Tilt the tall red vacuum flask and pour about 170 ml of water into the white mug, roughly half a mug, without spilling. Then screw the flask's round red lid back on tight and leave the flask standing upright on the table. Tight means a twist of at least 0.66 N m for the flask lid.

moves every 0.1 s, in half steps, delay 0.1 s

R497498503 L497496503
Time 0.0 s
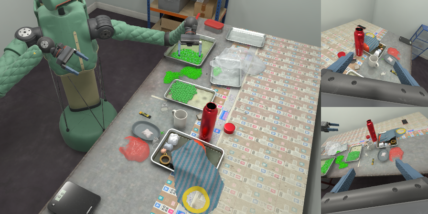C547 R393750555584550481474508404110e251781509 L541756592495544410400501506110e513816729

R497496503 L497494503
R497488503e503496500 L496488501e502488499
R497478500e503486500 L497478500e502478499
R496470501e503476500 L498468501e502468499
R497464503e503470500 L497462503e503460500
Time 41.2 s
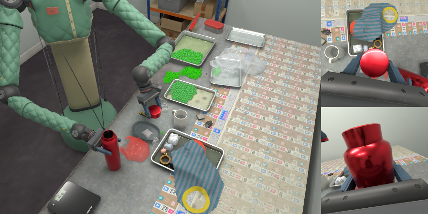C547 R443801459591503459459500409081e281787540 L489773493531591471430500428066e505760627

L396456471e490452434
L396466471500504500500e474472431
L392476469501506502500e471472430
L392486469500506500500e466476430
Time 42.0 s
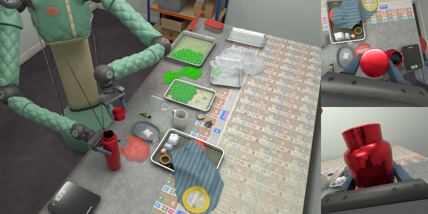C547 R443801459591503459459501409081e281788540 L444765479528590468425500434066e495744599

L410500475e447500442
L429498480500502500500e468474451
L449496488e478472464
R498498504 L469496494498502501500
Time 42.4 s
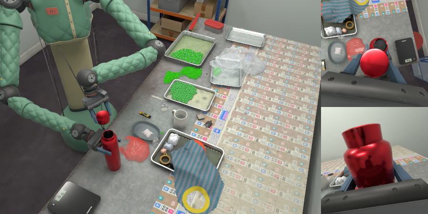C547 R443801458591503459459501409081e281788540 L428765474528590468424500435066e489740590

L483496498
hold
hold
hold
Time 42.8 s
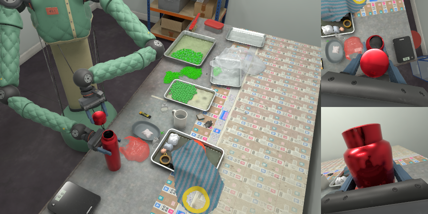C547 R443801459591503459459500409081e281788541 L426765473527590467423499436066e488740589

hold
hold
L500498503
hold
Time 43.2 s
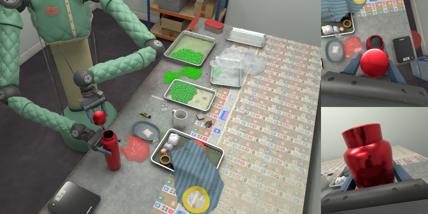C547 R443801459591503459459500409081e281788540 L426765473527590467423499436066e488741589

R497496503
hold
hold
L503502495499500498500
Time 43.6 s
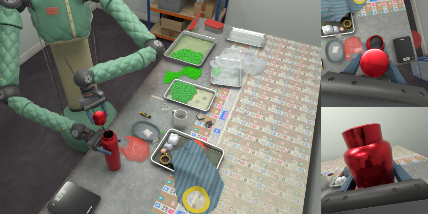C547 R443801459591503459459500409081e281787540 L426765474527590467423499436066e488741589

L514508486496500498500
L527520473492500499500
L535528464487500497500
L535534461487500497500
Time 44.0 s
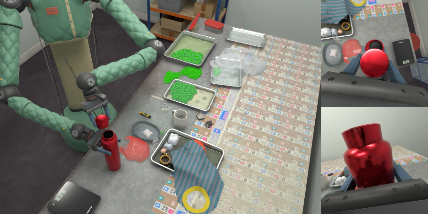C547 R443801459591503459459500409081e281787540 L432770468528588462423497436066e489742590

L531532465489500496500
L519526476493500498500
L508520488
L501512494497502500500
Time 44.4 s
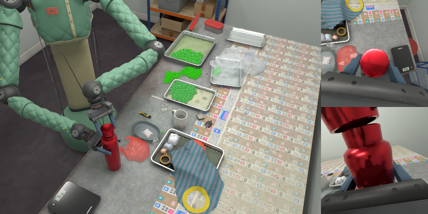C547 R443801459591504459459500409081e281787540 L436776462529586458423495436066e489743591

L499508496
L501504494503500500500
L501502494506498501500
L499502496511500501500
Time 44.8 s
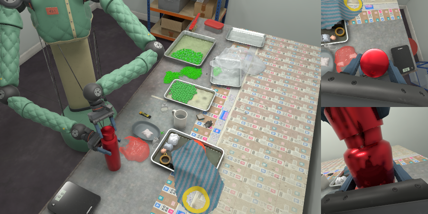C547 R443801459591504459459500409081e281787540 L437778461529586459423495436066e488744591

L497500500514500501500
L497500503513500503500
L497500505510500502500
hold
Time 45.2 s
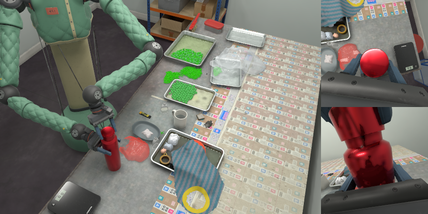C547 R443801459591503459459500409081e281787540 L437779461527590467423500436066e485743588

L498498504
L498498504
hold
hold
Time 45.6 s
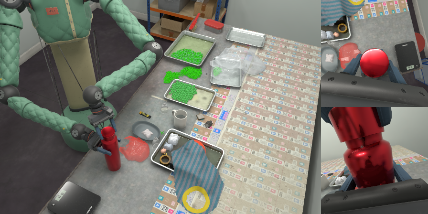C547 R443801459591503459459500409081e281787540 L437779461527591467423500436066e485743588

L498500504
L500504503
L500506503
L498506501502502499500
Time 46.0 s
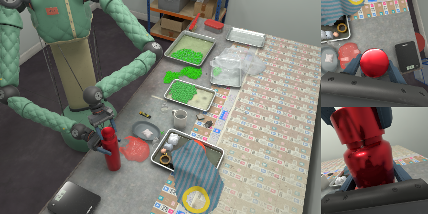C547 R443801459591504459459500409081e281788540 L437780461527591467423500436066e485744588

L497502503502514499500
L497502503500530500500
L498502504500538500500
L500502503502538499500
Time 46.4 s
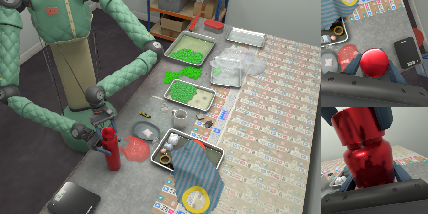C547 R443801459591504459459500409081e281788540 L437780461521591463413500450066e488743591

R498496501 L498502501502540499500
L497502503502538499520
L498502504500524500500
hold
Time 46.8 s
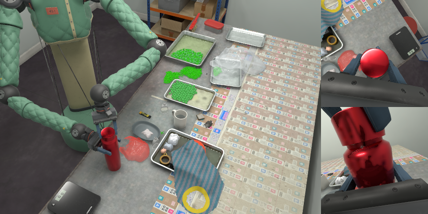C547 R443801459591504459459500409081e281787540 L436780461512591460404500471068e491742593

hold
L497496503502500499500
L497496503510500502500
L497498503519500505500
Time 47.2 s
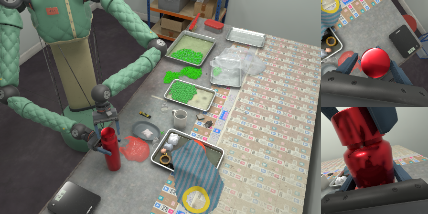C547 R443801459591504459459501409081e281787540 L437781461511592462404500473086e491742593

L497498503526500507500
L495498504532500507500
L497496505533500509500
L497494505534500511500
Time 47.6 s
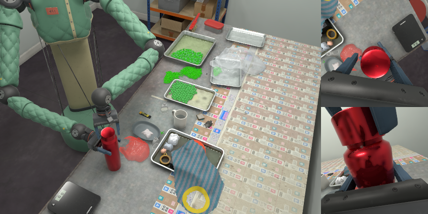C547 R443801459591504459459501409081e281787540 L436782461505598482404500473086e486739586

L498494504530500509500
L495494504524500507500
L497496505515500503500
hold
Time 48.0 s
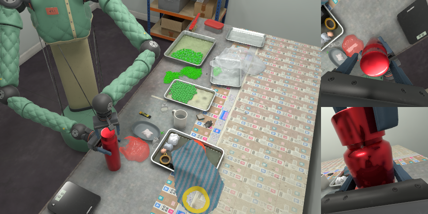C547 R443801459591504459459501409081e281787540 L436781462500600499404500473086e482737582

L500496503
L500496503499500498460
L498496501500500500460
L498496501500500500460
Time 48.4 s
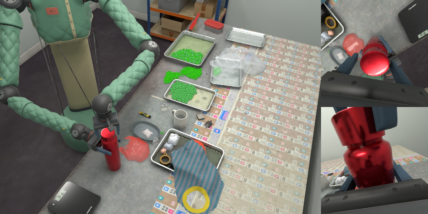C547 R443801459591504459459501409081e281787540 L436781462501600500404501473085e481736581

L498498501498500501460
L500498503498500501490
L498498501500500500490
L498498501500506500490
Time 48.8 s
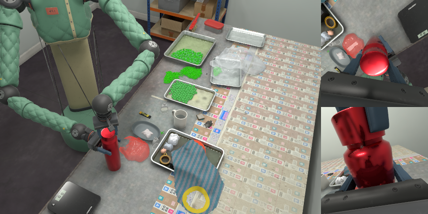C547 R443801459591504459459501409081e281787540 L436781462500600501404501473066e481736580

L498498501500542500500
L500498503498582501500
L500498503498604501500
L498498501500608500500
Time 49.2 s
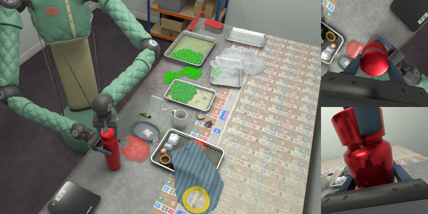C547 R443801459591504459459500409081e281787540 L436781462500600500402500521066e482733580

L498498501500606500500
L498498501500608500500
L498498501498606501500
L498498501500606500500
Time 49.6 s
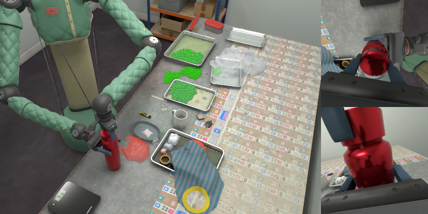C547 R443801459591504459459501409081e281787540 L436781462501600500437500577066e484729580

L498498501500608500500
L498498501500608500500e487496487
L498498504500606500500
L498498504500608500500
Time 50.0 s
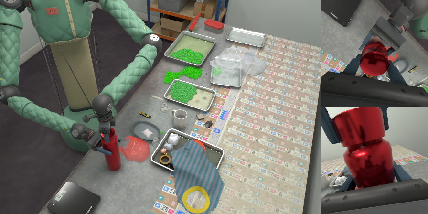C547 R443801459591504459459501409081e281788540 L436781462500600499519501598066e485726580

L500498503500606500500
L498498501500606500500
L498498501500606500500
L498498504500604500500
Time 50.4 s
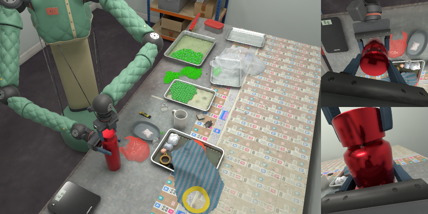C547 R443801459591504459459501409081e281788540 L436782462500600499582501557066e486722580

L500498503500606500500
L500498503502600499500
L498498501502562499500
L498496504502524499500
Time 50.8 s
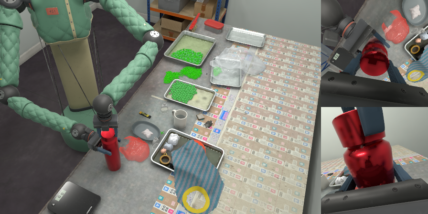C547 R443801459591504459459501409081e281787540 L436782462499600500600501499066e486720580

hold
L500496503
L500496503502500499518
hold
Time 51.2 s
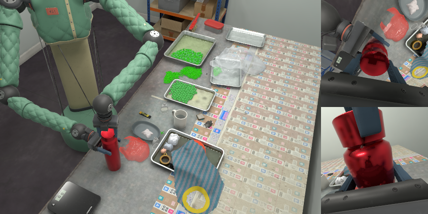C547 R443801459591504459459501409081e281788540 L436782462499600500600501495066e486720579

hold
hold
L497496503500494500500
L497498503500456500500
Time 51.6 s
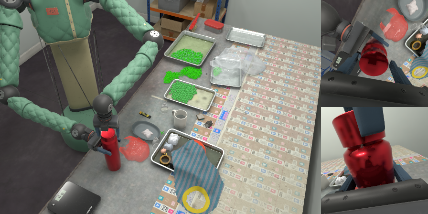C547 R443801459591504459459501409081e281788540 L436782462500600500600500495084e486720579

L498498501500414500500
L498498501500392500500e478526489
L498496501500388500500
L497496503500390500500
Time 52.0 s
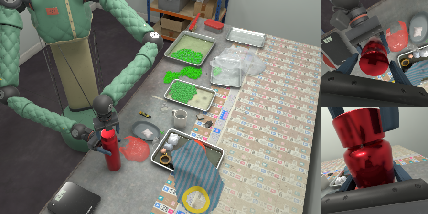C547 R443801459591504459459501409081e281787540 L436782462499600500579501561084e486723580

L497496503500390500500
L497498503500388500500
L498496501500388500500
L498494501499386498500
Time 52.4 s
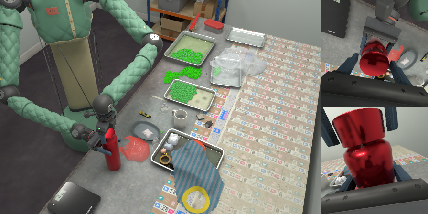C547 R443801459591504459459501409081e281787540 L436782462500600500521500598084e485725580

L500496503500390500500
L498498504500388500500e477526488
L498498501500390500500
L497496503500390500500
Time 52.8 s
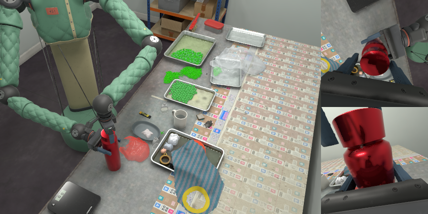C547 R443801459591504459459501409081e281788540 L436782462500600500436500577084e484730580

L497494503500388500500
L497498503500390500500e473530489
L498498501500390500500
L498498501502388499500
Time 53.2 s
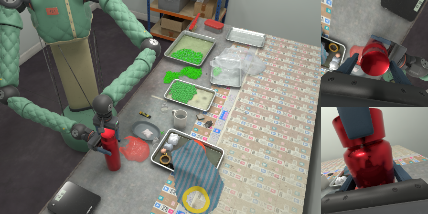C547 R443801459591504459459501409081e281787540 L436782462500600500400500507084e482734581

L497496503502388499500
L497496503499390498500
L500496503499388498500
L500498503500388500500
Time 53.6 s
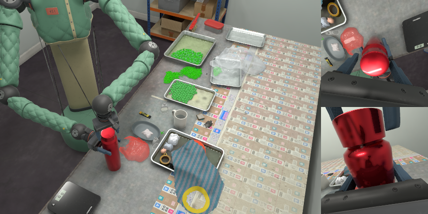C547 R443801459591504459459501409081e281787540 L436782462500600500426500433084e480739581

L498496501500396500500
L497496503500434500500
hold
hold
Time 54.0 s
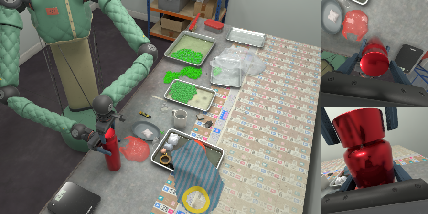C547 R443801459591504459459501409081e281787540 L436782462500600500467500405084e479742581

L498496501500500500460
L498496501500500500460
L498496501500500500460
L497496503500500500460
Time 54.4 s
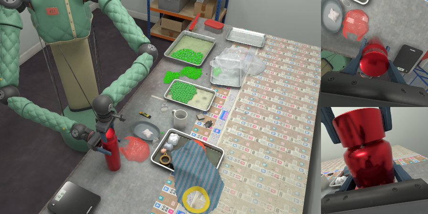C547 R443801459591504459459501409081e281787540 L436782462500600500467500405066e479742581

L498496504500508500490
L498498504500544500490e487496487
L500498503500582500490
L498498501500602500500
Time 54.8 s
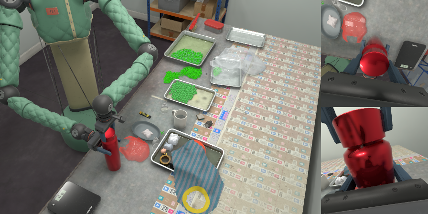C547 R443801459591504459459500409081e281788540 L436782462500600500441500419066e479740581

L500498503500604500500
L498498504500604500500
L500498503500604500500
L500498503500606500500
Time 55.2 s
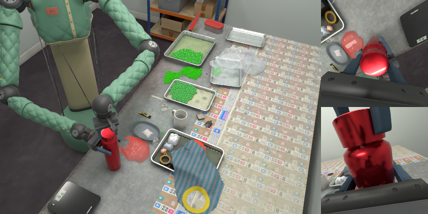C547 R443801459591504459459500409081e281788540 L436782462500600500402500482066e482735580

L500498503500606500500
L500498503500608500500e490488488
L500498503500606500500
L500498503500604500500
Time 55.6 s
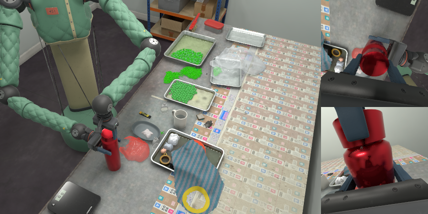C547 R443801459591504459459500409081e281787540 L436782462500600500412500548066e483732580

R497496503499500498500 L500498503500604500500
L500498503500604500500
L500498503500604500500
L500498503500608500500
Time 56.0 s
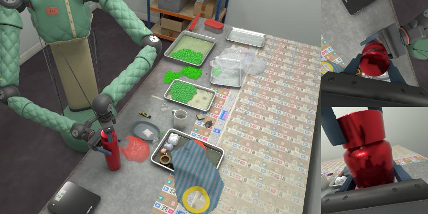C547 R443801459591504459459500409081e281787540 L436782462500600500478500598066e485727580

L500496503500604500500
L500496503500606500500
L501496502500602500500
L501496502500586500500
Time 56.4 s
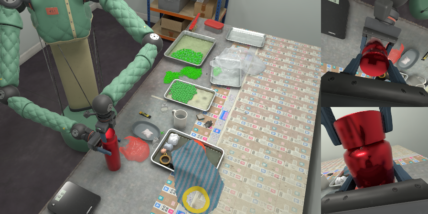C547 R443801459591504459458500409081e281788540 L436782462500600500551501586066e486723580

L501496502500566500500
L500496503500556500500e483506486
L498496501500554500500
L498496501500556500500
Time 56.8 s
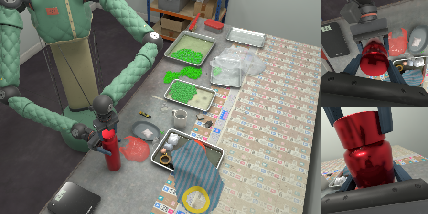C547 R443801458590504457457500410081e282789542 L436782462499600500582501557066e486723580

L500496503500558500500
R500498503 L498496501500558500500
L500496503502556499500
L498496504500540497500
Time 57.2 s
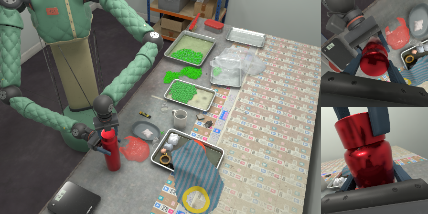C547 R443801458589503455455500411080e282791544 L436782462499600500597501524066e486721579

hold
hold
hold
R501498507500490500506 L500496503500510500510
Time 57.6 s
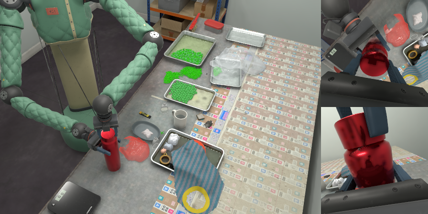C547 R443801458589503455454500411080e283792544 L436782462499600500598501519066e486721579

hold
R502498509500490500509
hold
R500498503500498500510 L498492501500502500510
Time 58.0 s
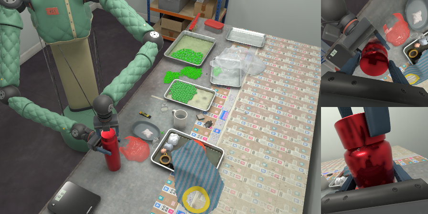C547 R443801459591503458458500409080e281788541 L436782462499600500599501515076e486721580

R500498503500500500506 L500484503
R498496501500500500507 L498468504500500500507
R498496504 L497446505
R493494504500500500519 L495426512
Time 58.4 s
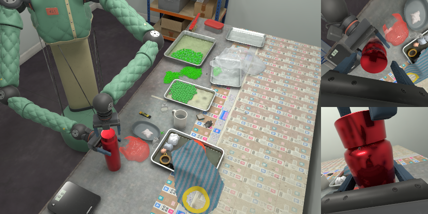C547 R443801458591503459459500409094e281788540 L436778462499600500599501515093e487720580

R485496510 L493412526
R468496518500500500504 L490412539
R449496529 L489424550
R430494537 L490442547502500499503
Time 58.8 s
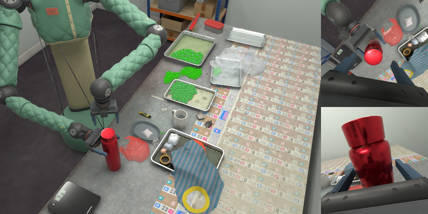C547 R439801461591504459459500409109e277788541 L435761468499600499599501515093e491712582

R416494543 L492462538
R413496545 L494478521
R422496541 L496492508500500500500
R439496532
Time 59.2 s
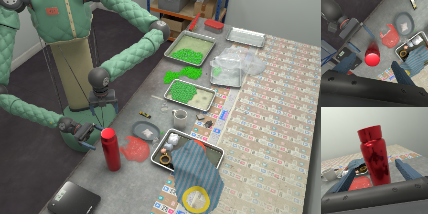C547 R422800470591504459459500409109e260791547 L434754474500600500599500515096e495709585

R459498523 L500498503
R479496515
R491496508
hold
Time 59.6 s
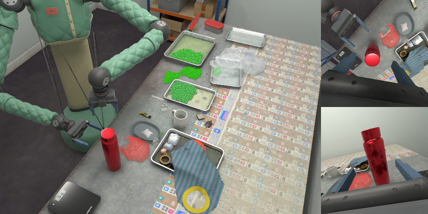C547 R414800473591504459459500409109e250792551 L434755474500600500599500515096e495709586

hold
hold
hold
hold
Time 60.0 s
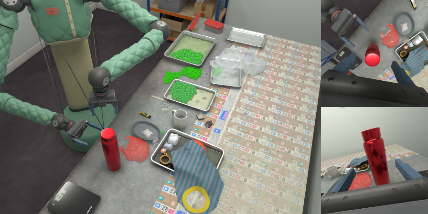C547 R414800473591504459459500409109e250792551 L434755474500600500599500515096e495709585

hold
R501496502
hold
hold
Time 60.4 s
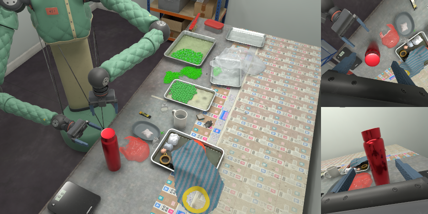C547 R414800473591503459459500409109e250792551 L434755474500600500599500515096e495709586

hold
hold
hold
hold
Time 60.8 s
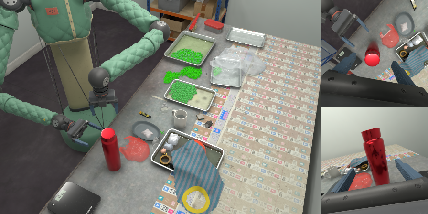C547 R414800473591503459459500409109e250792551 L434755474500600500599500515096e495709586

hold
hold
hold
hold
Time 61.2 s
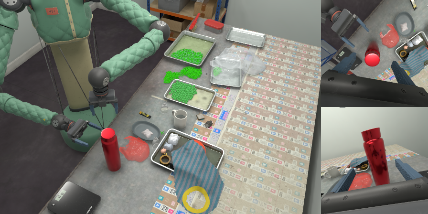C547 R414800473591503459459500409109e250792551 L434755474500600500599500515096e495709586

done
